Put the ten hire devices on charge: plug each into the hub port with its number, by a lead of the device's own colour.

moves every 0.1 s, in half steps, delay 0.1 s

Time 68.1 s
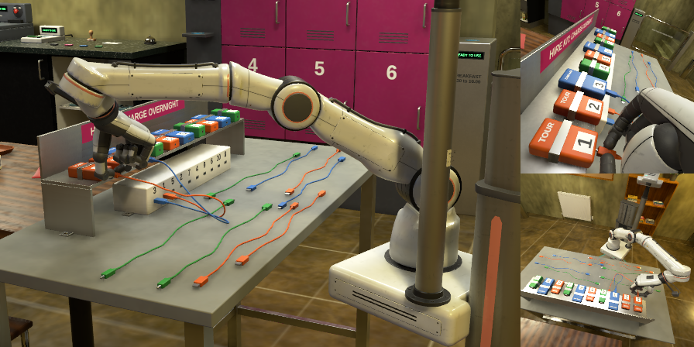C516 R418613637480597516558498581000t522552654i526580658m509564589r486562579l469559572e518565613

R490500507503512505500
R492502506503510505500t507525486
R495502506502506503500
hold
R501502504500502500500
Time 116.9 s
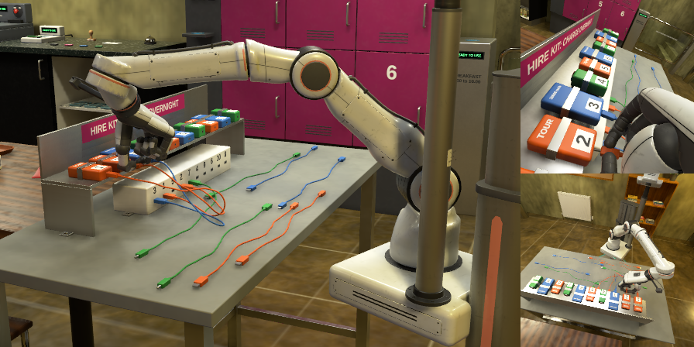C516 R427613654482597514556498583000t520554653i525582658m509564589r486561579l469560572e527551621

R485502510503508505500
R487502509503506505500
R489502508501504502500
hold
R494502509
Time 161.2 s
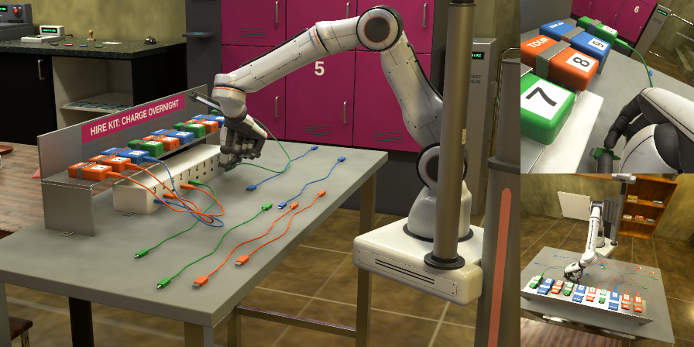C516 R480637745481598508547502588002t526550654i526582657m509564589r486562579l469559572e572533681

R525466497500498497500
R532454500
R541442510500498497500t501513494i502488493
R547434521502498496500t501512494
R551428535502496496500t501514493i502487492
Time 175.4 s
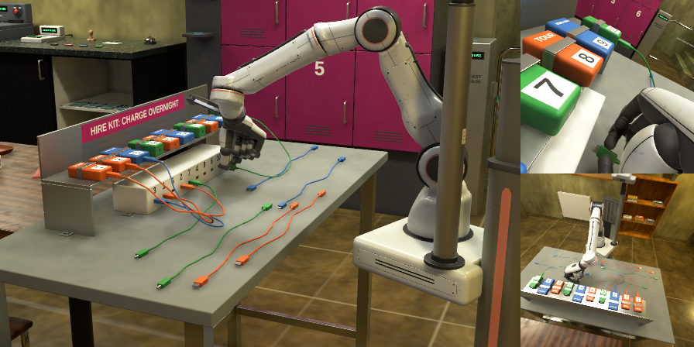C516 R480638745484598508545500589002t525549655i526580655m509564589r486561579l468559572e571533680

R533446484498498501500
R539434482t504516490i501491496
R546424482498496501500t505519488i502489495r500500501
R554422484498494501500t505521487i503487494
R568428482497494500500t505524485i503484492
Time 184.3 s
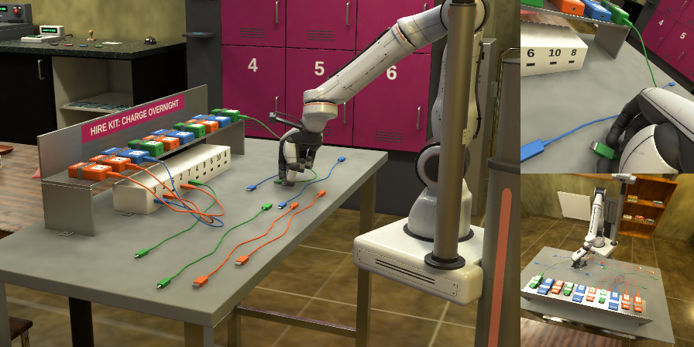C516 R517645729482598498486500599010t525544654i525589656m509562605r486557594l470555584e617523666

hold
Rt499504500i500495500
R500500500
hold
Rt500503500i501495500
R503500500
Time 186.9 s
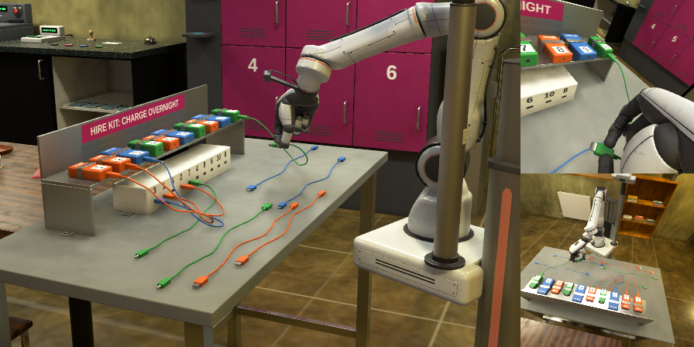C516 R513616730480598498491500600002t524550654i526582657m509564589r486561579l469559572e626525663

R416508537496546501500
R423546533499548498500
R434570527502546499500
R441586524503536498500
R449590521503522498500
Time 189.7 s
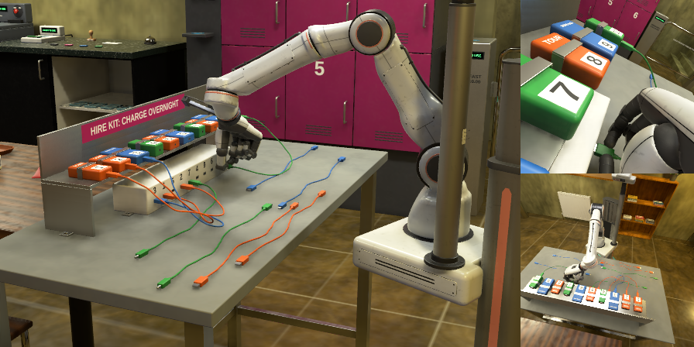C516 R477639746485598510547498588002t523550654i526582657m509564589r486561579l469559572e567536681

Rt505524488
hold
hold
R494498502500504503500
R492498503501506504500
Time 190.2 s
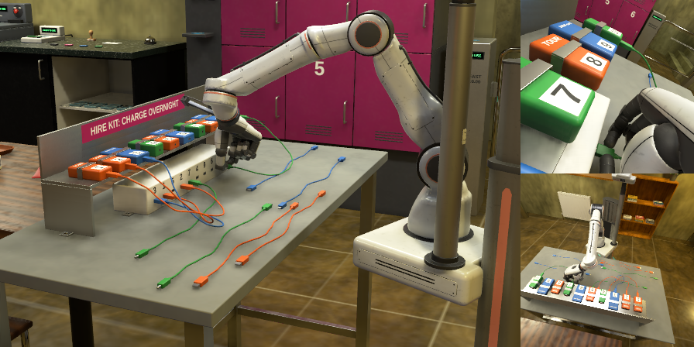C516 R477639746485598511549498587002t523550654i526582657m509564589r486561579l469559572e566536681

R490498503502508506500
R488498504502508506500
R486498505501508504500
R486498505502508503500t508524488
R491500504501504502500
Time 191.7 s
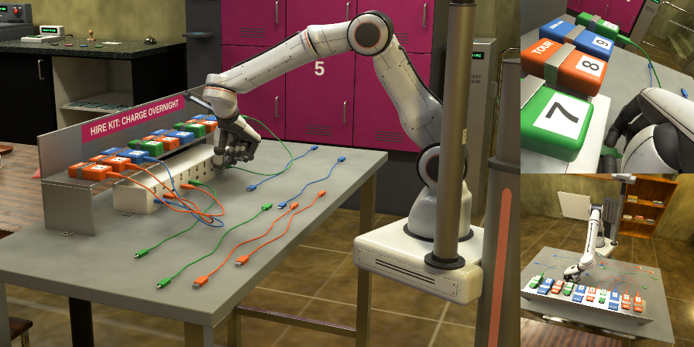C516 R475639746478597507555506583000t520551653i526582657m509564589r486561579l469559572e566536683

R488498504504504499500
R492498503508502497500
R494498502509500496500
R494498502508500497500
hold
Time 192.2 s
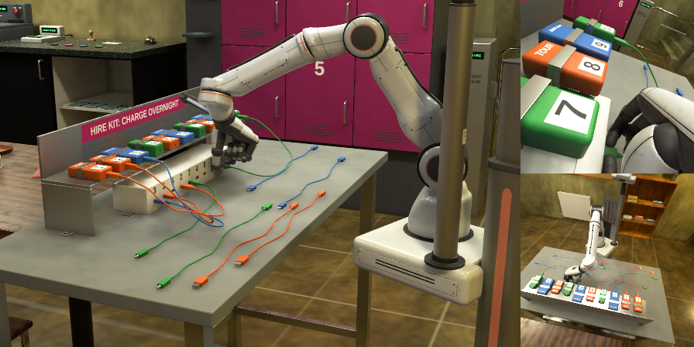C516 R474639747480597513558501582000t520551653i526582657m509564589r486561579l469559572e564538682

hold
R497498502t506517492i503481489
R500498500t502506498i501493497
Rt500499500i501500500
R500498500t500499500i500501500
Rt500498500i500502500
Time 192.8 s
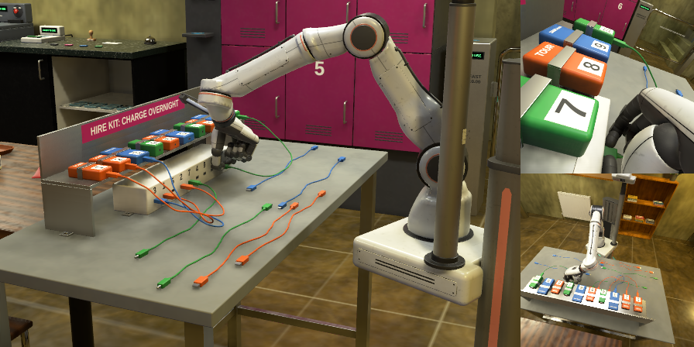C516 R474639747480597514557500582002t519550653i526584657m509564589r486561579l469559572e564538682

Rt501498500i500502500
Rt501496500i500503500
hold
Rt500499500
R506488498t502499501i500502500m500498507r500498506l501497504
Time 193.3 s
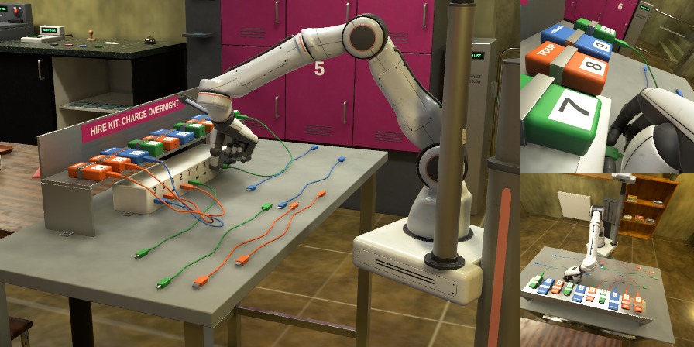C516 R474639747480597514557500582008t520546653i526587657m509564589r486561579l469559572e563538682

R510472497499500498500t503499501i499502500m500499508r500498505l501496505
R525454490498494497500t503498501m500499508r500497510l501497508
R543442477495482493500t502499500m500500509r500499506
R551440469497466492500t502499500m500500508r499500505l501499504
R546446468498446494500m500500503r500500503l501500503
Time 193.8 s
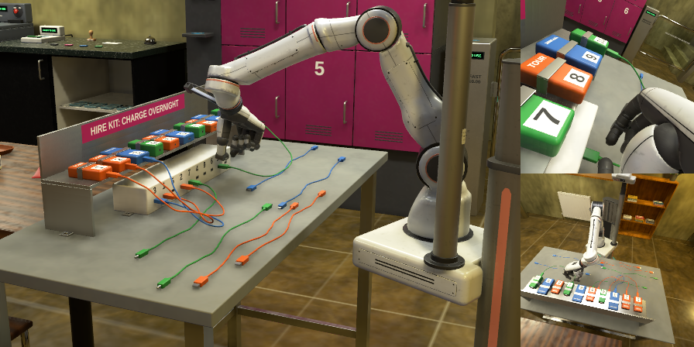C516 R480629743482598510549500587010t523545654i525590657m509562601r486558589l470555581e571533680

R540454470499434496500i500499499m500500503r500500503
R534458471499432498500l500500502
R529460472500432500500r500499502l500500502
R528462473500432500500
R526464474500434500500
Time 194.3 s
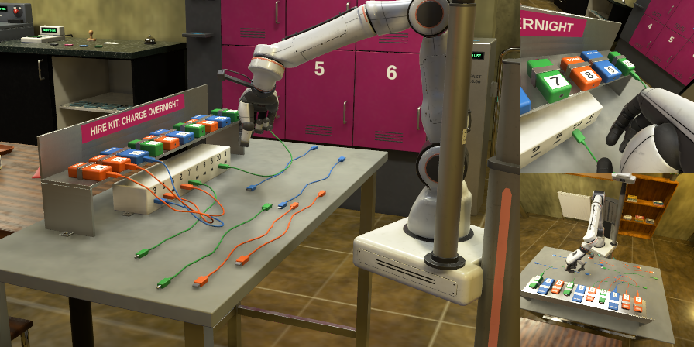C516 R489618734483599499489499599010t524544654i525589656m509562605r486557593l470555585e599524672

R523470477498440501500
R519478479498446501500
R516486481498452501500
R516492484498458501500
R514498485498460501500
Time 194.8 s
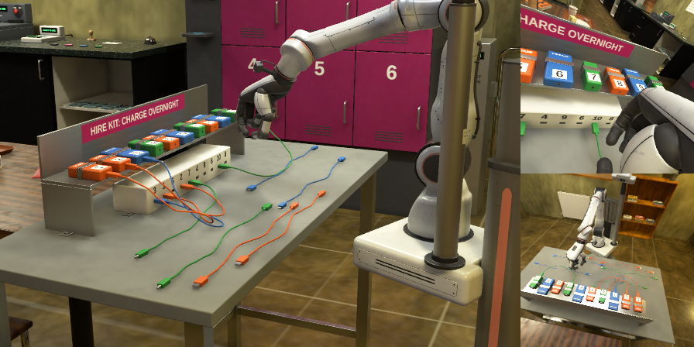C516 R494612728486599490441500581010t524544654i525589656m509562605r486557594l470555585e616523666

R512504486497462500500
R512512486497464500500
R510524486498464501500
R510540486498464501500
R509560489496470501500
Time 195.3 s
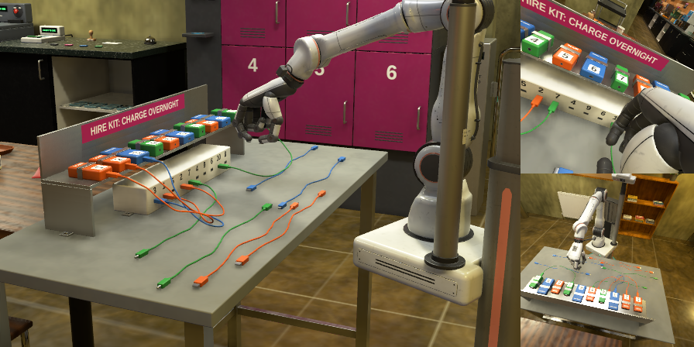C516 R498616723491599486416500554010t524544654i525589656m509562605r486557594l470555585e618524664

R507578490496478501500
R505578494498486501500
R503564498498492501500
R502540499
R502518499
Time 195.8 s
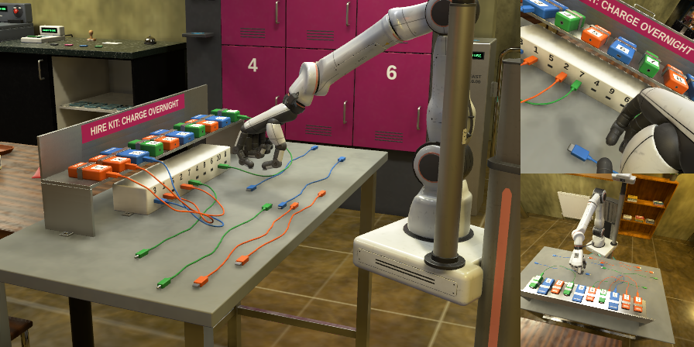C516 R499634721493598483408500540010t524544654i525589656m509562605r486557594l470555585e610523669

hold
hold
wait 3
R500500500
hold
hold
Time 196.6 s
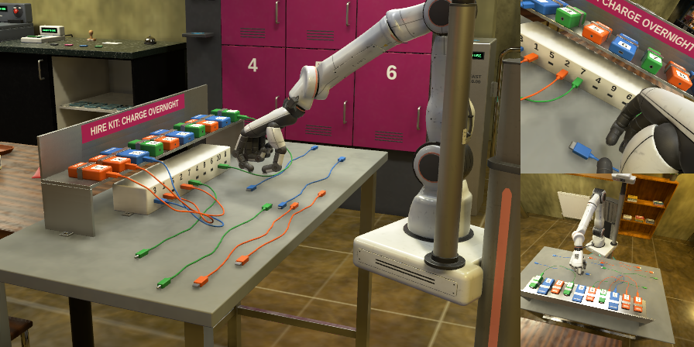C516 R499635721493598483408500540010t524544654i525589656m509562605r486557594l470555585e609523670

hold
R497502492
R491506484
R487514475
R486520470
R489530478
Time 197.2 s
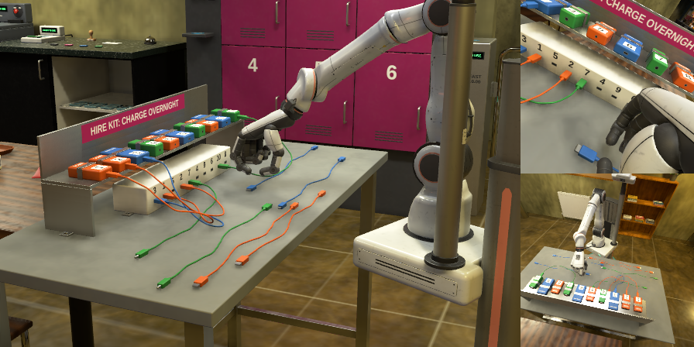C516 R497636719493598483408500540010t524544654i525589656m509562605r486557594l470555585e609523670

R495536489
R499530496
R502520499
R503510500
hold
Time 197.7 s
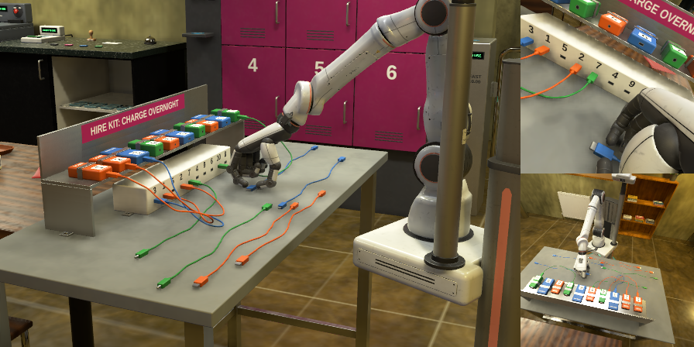C516 R495644715493598483408501540010t524544654i525589656m509562605r486557594l470555585e605523673

hold
Rt500502501i500498501
Rt500504501i501496501
Ri501495500
Rt500504500i501495500
Ri500495500
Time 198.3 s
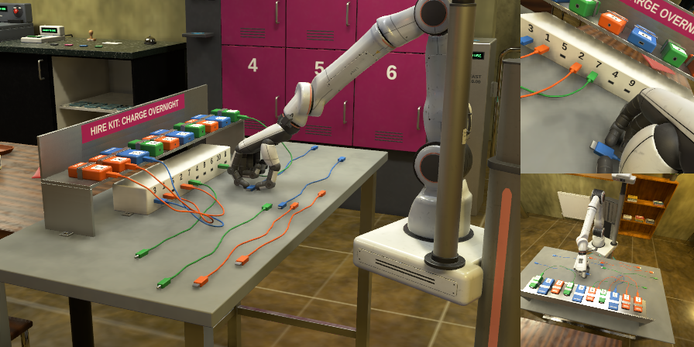C516 R495645715493598483408500540005t525547655i526586657m509562605r486557594l470555585e605523673

Rt500498500i500499500
Rt500507496i501491495m500500498r500500498l500501498
Rt502517491i503483490m500499495r500500496l501500496
Rt503524487i505478486r500500496l501501496
Rt503523488m500500495r500500496l501501496
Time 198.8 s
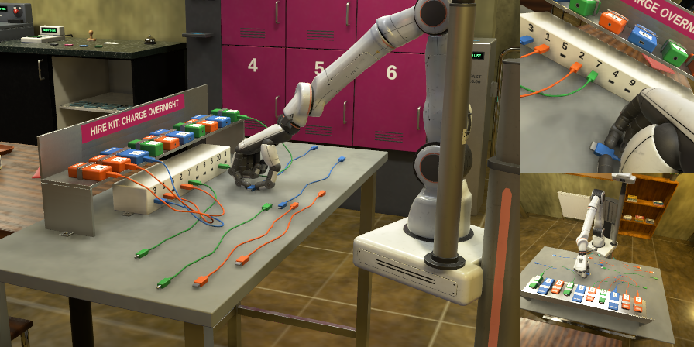C516 R495645715493598483408500540002t525549654i526582656m509562604r486557593l470556584e605524673

Rt503524489i505478488m500500495r500500496l501501496
Rt502519491i504482490r500500496
Rt502515494i503485493m500500496r500501496l500501497
R500498500t501511495i501489494m500500496r500501496l500501497
R500486500t501510496m500500496r499501496l500501497
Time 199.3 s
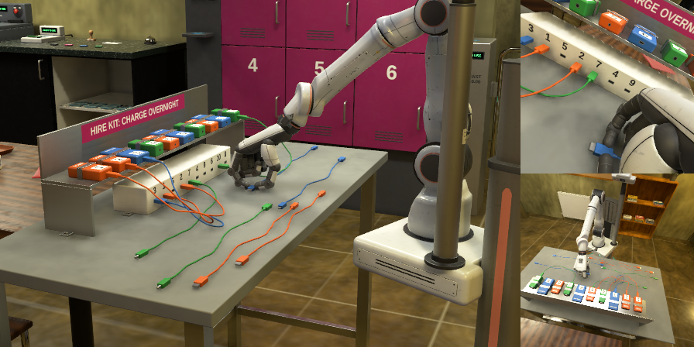C516 R495645715493598483408500540000t525550654i529582657m509561596r486557586l470557578e605523673

R503470500m500500496r499501496l500501497
R503444500m500501497l500501497
R503424500
R500398500t502512495i503488494m500502498r500502499l500501499
R500386500500504500500t502515493i503485492
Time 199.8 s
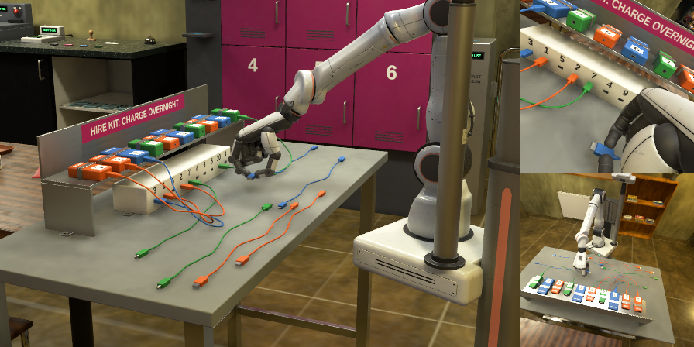C516 R495634715492598483408500540002t524549654i526582657m509562590r486558580l469559573e610523669

R497392502500514500500t502517491i503483490r500502499
R495416503499526498500t503520490i503481488r499502499
R494450502499532498500t503522489i504478487
R492476503499534498500t504525487i505476485
R491494501500536500500
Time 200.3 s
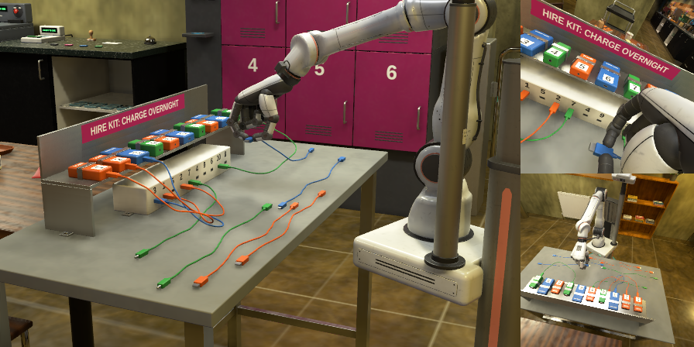C516 R494611716490598485417500555001t525550654i530582657m509564589r485561579l469560572e620524664

R490500503502538499500t504525487i502475484
R490506503502538499500
R490512503500542500500
R490520503500546500500
R487524502502552499500
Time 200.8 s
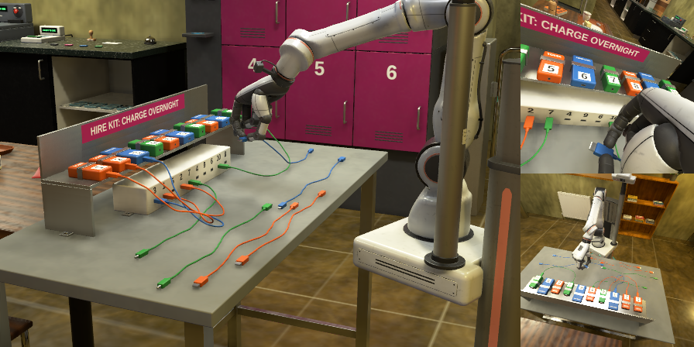C516 R492611717486598488439501579002t524550654i527582657m509564589r485561579l469560572e619524666

R482532503502560499500
R479538505502566499500
R477544506502568499500
R475548506500570500500
R470556509499568498500
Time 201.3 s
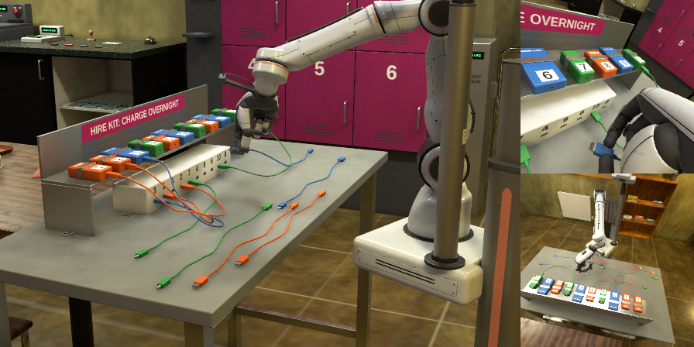C516 R487619719482598498489500599001t524550654i527582657m509564589r485561579l469560572e601524670

R464564511499562498500
R456564517500540497500
R453558521499516498500
R462540519
R475520513t505525486
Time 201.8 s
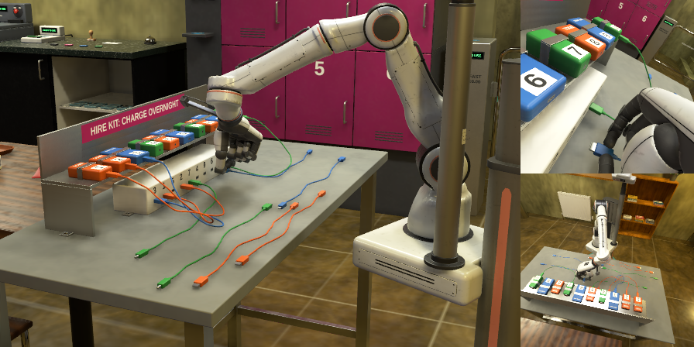C516 R476636723485599507539499592001t524550654i527582657m509564589r485561579l469560572e572532674

R486504505501498502500
Rt505524488i504476485
Rt505520491i503480488m500501499r500501498l500501499
Rt504515493i502483491m500501497r500502497l500501498
Rt503512495i502487494m500501498r500501498
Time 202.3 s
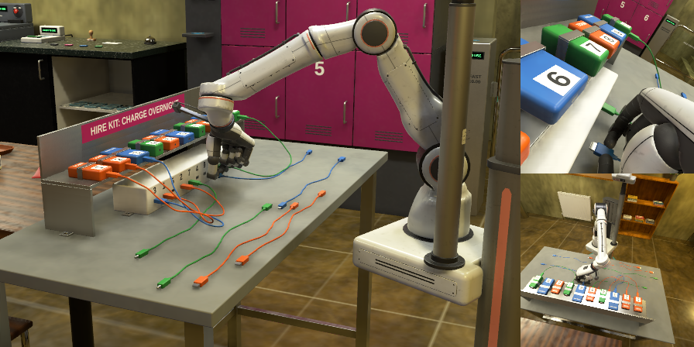C516 R472639725484598507539499592002t525550655i526582657m509564588r485561579l468560572e568535675

Rm499500500l501500500
R503498500m500500502r500500501l501499501
hold
hold
R498498504502502499500
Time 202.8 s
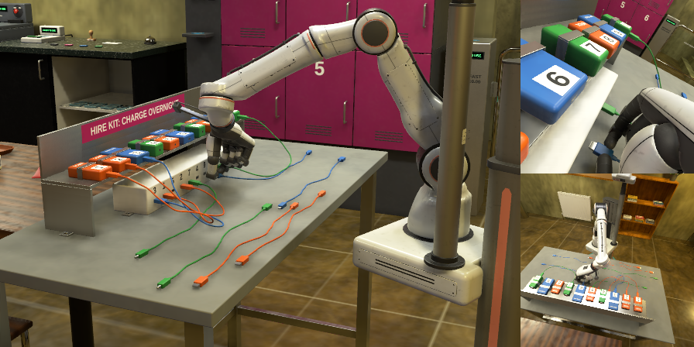C516 R472639725484598507539499592003t526549655i526581657m509565588r486562578l468560571e568535675

R494498509
R491498509502500499500
R493496505
R495498503
R497498502
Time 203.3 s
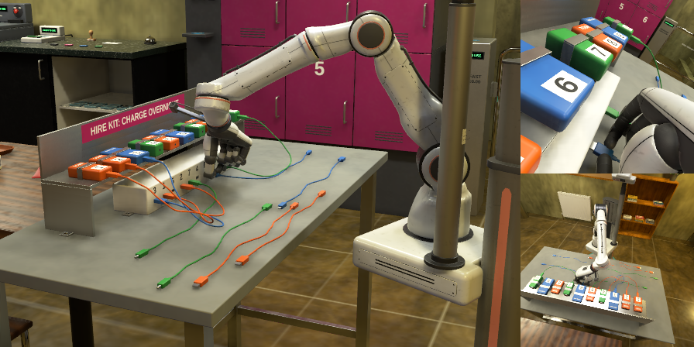C516 R470639726485599508540498592003t526549655i526581657m509565588r486562578l468560571e565536675

R497498502501502502500
R495496503501504502500t501514493i503486492m500499501r500499501l501500501
Rt502516492i503484490
R496498501t503519491i504481489
Rt504521489i505479487
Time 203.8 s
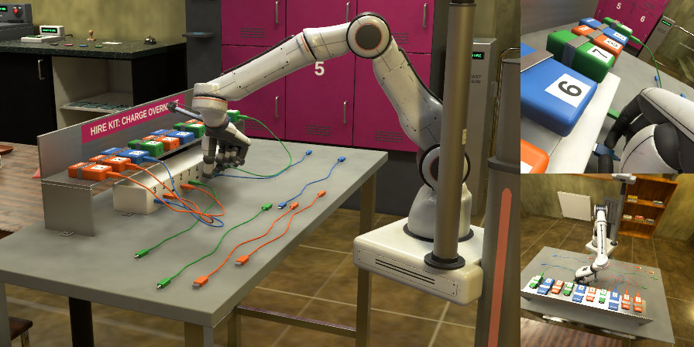C516 R469639727485598509541498591002t524549655i525582657m509564589r486561579l469560572e564537675

Rt504524488i505477485
Rt505526486i506475483
hold
hold
R510498497500498500500
R520498493500496500500
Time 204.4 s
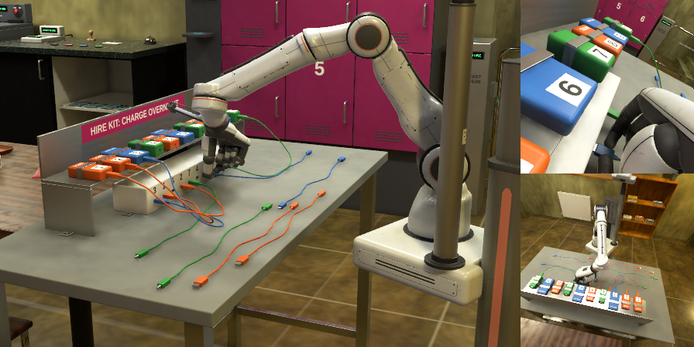C516 R469639727485598509541498591002t525550655i526582657m509564589r486561579l469560572e564537675

R520498493t503525487i505476485m500500499
hold
hold
R502498499499500498500t502520490i504480488m500501499r499501498l500500499
Rt501516492i503484490m500501498r499501497l500501498
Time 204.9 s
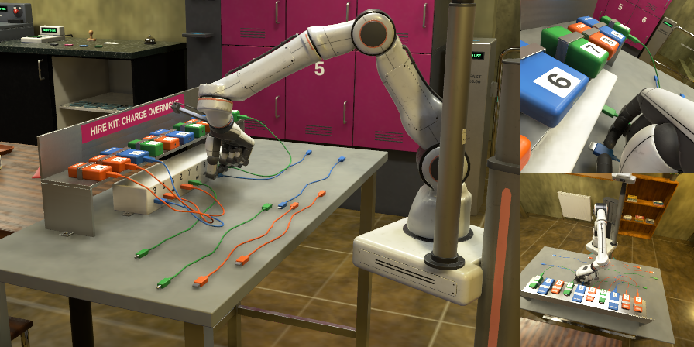C516 R472639726485598509540498592002t526550655i526581657m509564588r486561579l469560572e567535675

Rt501512494i503488493
R501498502m499500500r500501500l501500500
R497498502501502502500m500500501r500500501l501499501
R495498503502502503500
R494498502
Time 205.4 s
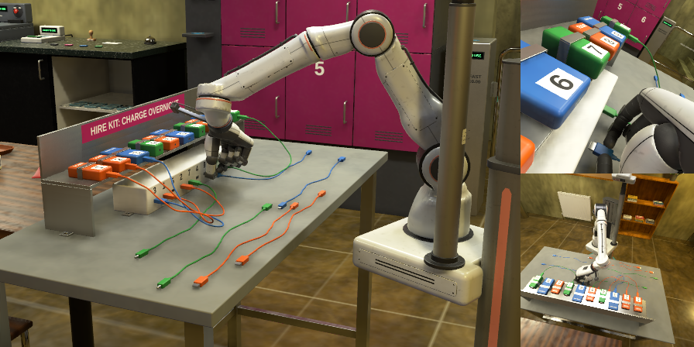C516 R471639726485598509540498591002t526549655i527582657m509565587r486562578l468560571e566535675

R495498503
R495498503
R495498503m500499501r500500501l501500501
R494498502500502503500
R494498502t502515493i502485491
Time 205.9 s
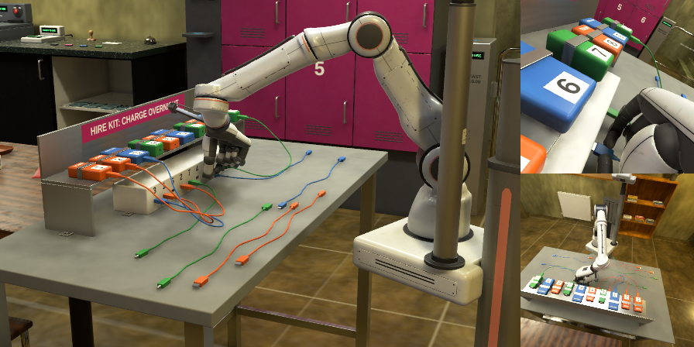C516 R469639727484598510541497591002t525549655i527582657m509564588r486561579l468560572e565536675

R495498503501502502500t502517492i502482490
Rt503520490i503480488
R497498502t504522489i505478487
Rt505525487i506476484
Rt505526486i505475483
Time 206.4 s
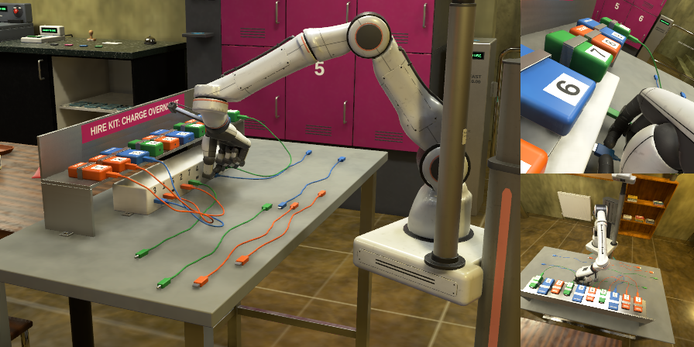C516 R469639727484598510542497591002t524550655i526582657m509564588r486561579l469560572e564537675

hold
hold
R504498499500498500500
R515496494500496500500
R520496493
R514498495t503522489i505479487r500500499l500500499
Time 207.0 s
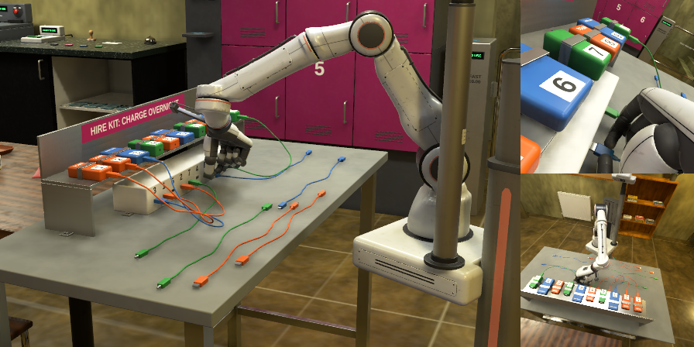C516 R470639726483598510541497591002t525549655i526582657m509564588r486561579l469560572e566536675

R506500498499500498500t502518492i503482490m500501499
R502498499t502513494i503486493r500501498
Rt501512494i502488493r499501499
Rr499500500
Rm500499501l501500501
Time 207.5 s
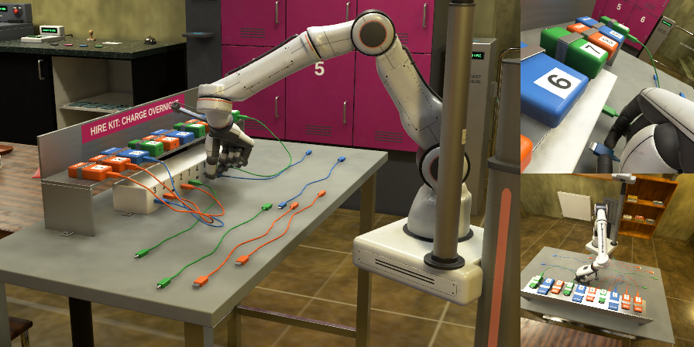C516 R471639726484598510541498591003t526549655i526582657m509565588r485562578l468560571e567535675

R501498502501500502500
R497496502503500505500
R494494502502500506500
R494496502
R495498503501500502500
R497498502
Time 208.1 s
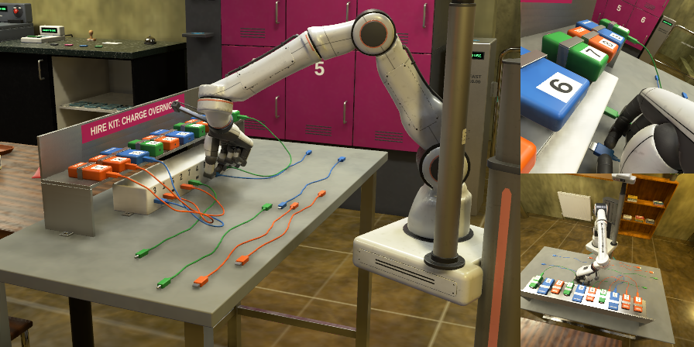C516 R470638726481598511541498591002t525549655i526582657m509564588r485561579l468560572e567535675

R497498502
R495498503501502502500
Rt502514494i503486493
Rt502516493i503484491
Rt503519491i504482489
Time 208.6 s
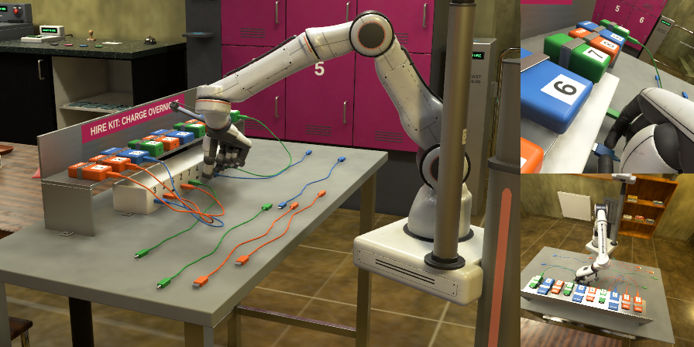C516 R469639727481597512542497591002t524549655i526582657m509564588r485561579l468560572e566536675

Rt503522489i504479487
Rt504525487i504476485
Rt505525487i502475484
hold
R508498497i504474483
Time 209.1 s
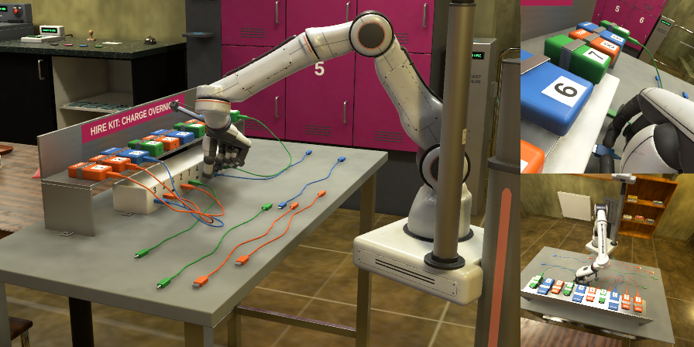C516 R468638727480597512542497591001t523550654i527582657m509564588r485561579l468560572e565536675

R520498493499498498500t507526486
R521498492
hold
R504498499
hold
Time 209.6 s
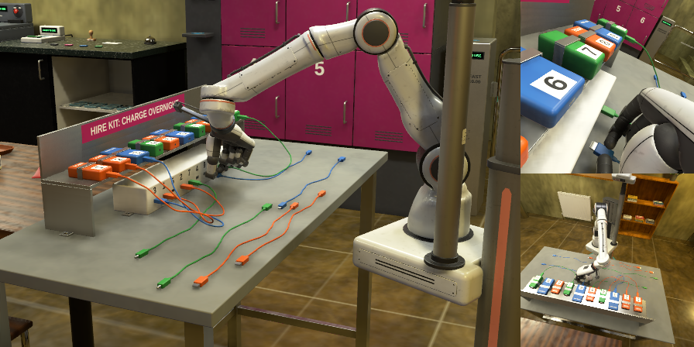C516 R471638725481597511541497591002t526549656i526581657m509564588r485561579l468560572e568534674

hold
hold
hold
R503496500
R508488497
R515478494497500500500
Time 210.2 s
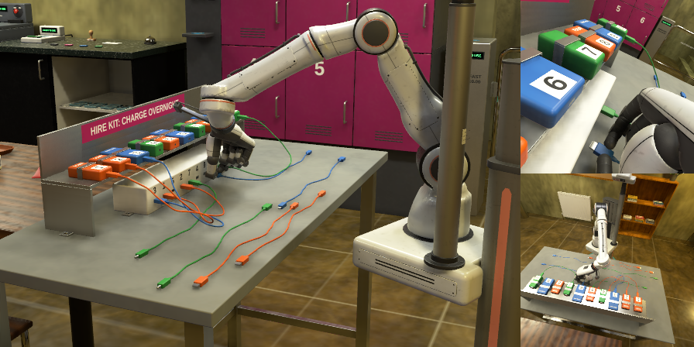C516 R471638726481598511541497591002t526549656i526581657m509564588r485561579l468560572e568534674

R525466490496500498500
R534454489498500497500
R542438483498500497500
R548426478496500498500
R553420477496498498500
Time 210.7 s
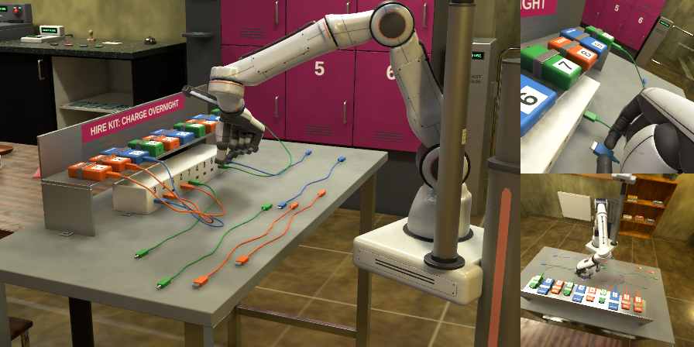C516 R479626722483598509540499591002t526549656i526581657m509564589r485561579l468560572e577530673

R555422478t502527484i505476484
R559452476
R556492475
R536544485
R517582496
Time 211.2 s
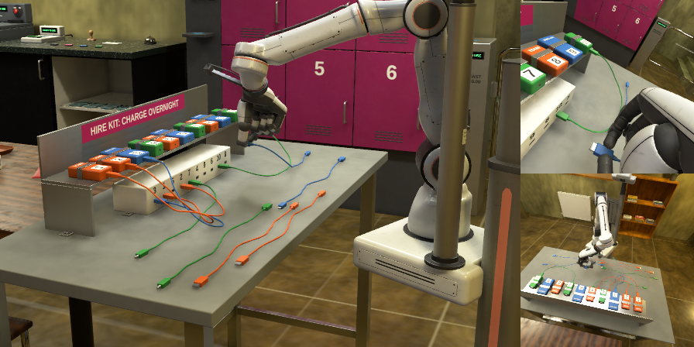C516 R493615715483598508540500592002t525550655i527581657m509564588r485561579l468560572e595525670

R506598501
R503592500
R503576500
R503560500
R503544500
